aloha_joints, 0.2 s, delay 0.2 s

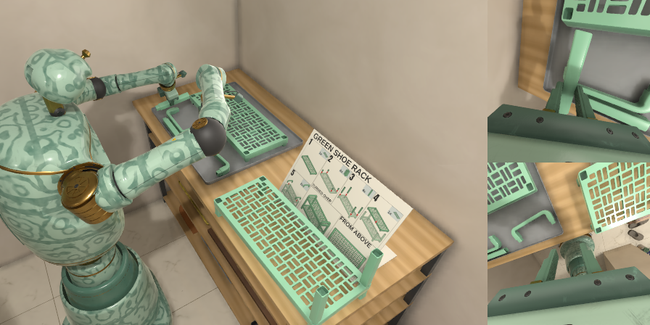R joints 119 16 -102 84 143 -105 107, 510 -51 1051, -1 -1 -100, -14 -99 1, 42. L joints 57 52 -44 88 83 -125 62, 549 466 884, 13 41 -90, 0 -91 -41, 24. Torso joints 290. Base. Camera 82 -936 1825, 38 63 -68, 85 -53 -1
[0.999, 0.900, -0.775, 1.529, 1.442, -2.176, 1.083, 0.22, 2.081, 0.281, -1.773, 1.473, 2.503, -1.836, 1.868, 0.38, 0.290, 0.000, 0.000, 0.000]

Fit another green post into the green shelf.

[0.938, 0.800, -0.926, 1.885, 1.210, -2.366, 1.520, 0.00, 2.093, 0.102, -1.785, 1.267, 2.554, -1.842, 1.948, 0.38, 0.290, 0.000, 0.000, 0.000]
